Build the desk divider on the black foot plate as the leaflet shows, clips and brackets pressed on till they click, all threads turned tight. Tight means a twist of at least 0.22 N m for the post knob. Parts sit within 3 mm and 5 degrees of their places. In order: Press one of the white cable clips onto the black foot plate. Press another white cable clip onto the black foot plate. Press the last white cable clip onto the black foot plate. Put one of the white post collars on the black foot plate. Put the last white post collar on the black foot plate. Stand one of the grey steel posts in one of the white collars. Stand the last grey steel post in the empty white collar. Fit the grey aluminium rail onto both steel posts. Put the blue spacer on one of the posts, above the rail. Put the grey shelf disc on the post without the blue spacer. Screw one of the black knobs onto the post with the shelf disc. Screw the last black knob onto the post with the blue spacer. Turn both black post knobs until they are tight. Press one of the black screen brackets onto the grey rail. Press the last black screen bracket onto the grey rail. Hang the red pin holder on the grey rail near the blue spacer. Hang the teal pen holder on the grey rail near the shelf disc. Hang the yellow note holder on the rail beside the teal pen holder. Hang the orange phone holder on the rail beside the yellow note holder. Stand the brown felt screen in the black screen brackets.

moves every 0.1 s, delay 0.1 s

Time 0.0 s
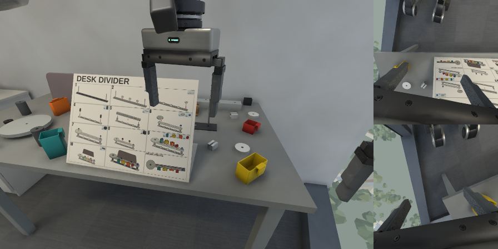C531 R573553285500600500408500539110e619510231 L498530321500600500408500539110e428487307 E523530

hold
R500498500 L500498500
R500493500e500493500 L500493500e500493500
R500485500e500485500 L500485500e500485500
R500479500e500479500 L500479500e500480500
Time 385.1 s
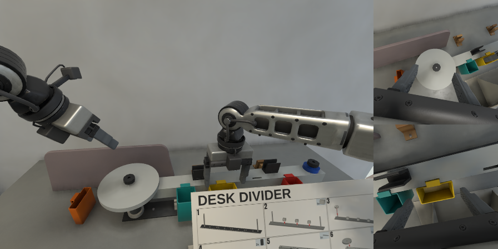C526 R528590340500600500599500512099e584529294 L447551336524582551591500458071e378519265 E506526

L463511502497491501460
L459521503496489501460
L462532503496488501483
L469540502495488501500
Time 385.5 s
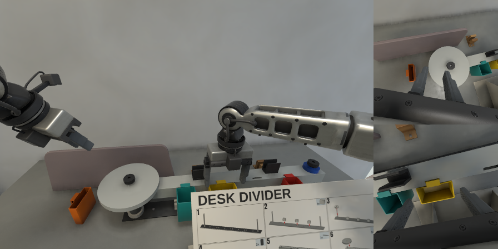C526 R528590340500600500599500512099e584529294 L433556337517585551595499469020e374526259 E506526

L477546501496489501500
L483548500496489501500
L486548499496489501500
L488547500497490501500
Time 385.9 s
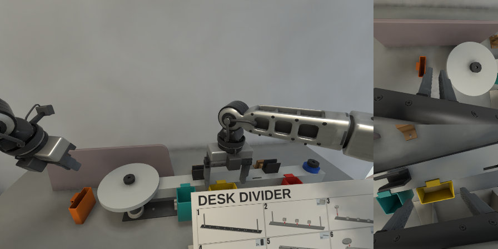C526 R528590340500600500599500512099e584529294 L422575338508588547599499486014e373531256 E506526

L490541500497492500500
L491532500498494500500
L493521500499495501500
L497513500499497500500
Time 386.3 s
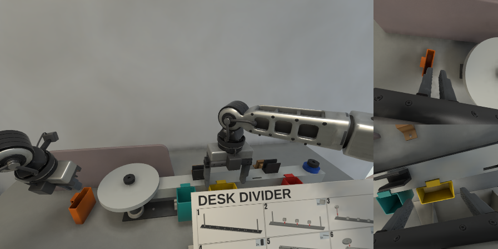C526 R528590340500600500599500512099e584529294 L417593338501590543600499498014e373533257 E506526

L499506500499499500500
hold
hold
hold
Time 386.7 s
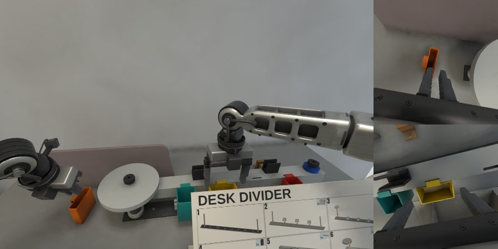C526 R528590340500600500599500512099e584529294 L416596338500591542600500501014e373533258 E506526

hold
L501499500
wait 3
L499504502500501500500
L499509504
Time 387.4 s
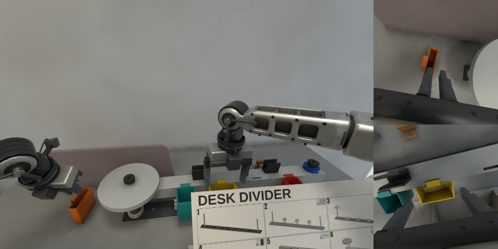C526 R528590340500600500599500512099e584529294 L416596338500590543600500501014e373533258 E506526

L499515506500502500500
L500519508500503500500
L499519508
L500516507
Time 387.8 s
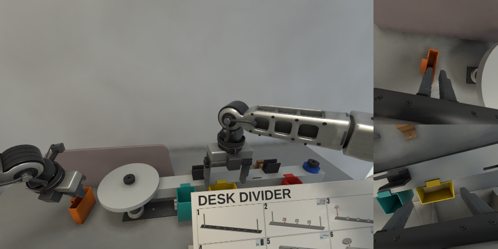C526 R528590340500600500599500512099e584529294 L416603341501591542600500498014e374533261 E506526

L500515505
L500515505
L500513505
L500510504
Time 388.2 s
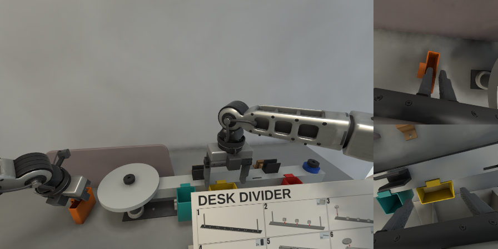C526 R528590340500600500599500512099e584529294 L416610343501591542600500498014e376534265 E506526

L500505502
hold
hold
L500500500500500500495
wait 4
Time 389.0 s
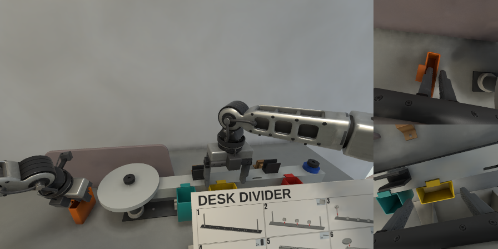C526 R528590340500600500599500512099e584529294 L416611344501591542600500498014e376534267 E506526

L500500500500500500497
hold
L500500500500500500497
hold
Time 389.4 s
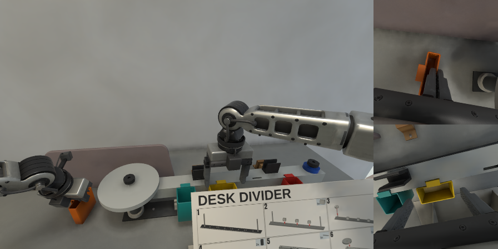C526 R528590340500600500599500512099e584529294 L416612344501591542600500498003e376534267 E506526

hold
L500499500500500500505
L500495500
L501490500
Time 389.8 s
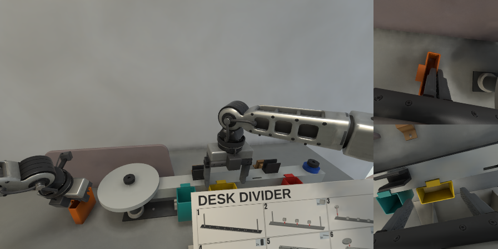C526 R528590340500600500599500512099e584529294 L416611344501591542600500498002e376534267 E506526

L501483500
L500479500
L499481500
L500487500
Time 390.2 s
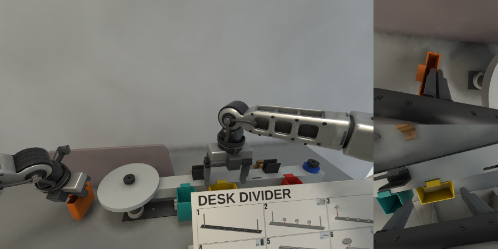C526 R528590340500600500599500512099e584529294 L416605344501591542600500498002e376533265 E506526

L500494500
L500498500
hold
hold
R503497499501499500500 L500495500500502500500
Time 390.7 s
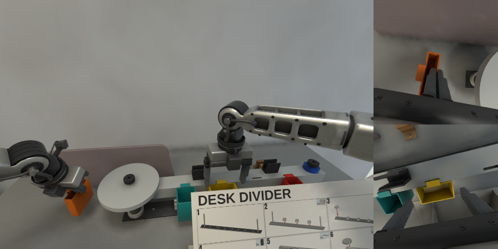C526 R528590340500600500599500512099e584529294 L416601344501591542600500498002e375533264 E506526

R507494497502499501500 L500488500500503500500
R514488495505499501500 L501477500500505500500
R520482493508499501500 L501466500500507500500
R527476490511498502500 L502455500500509500500
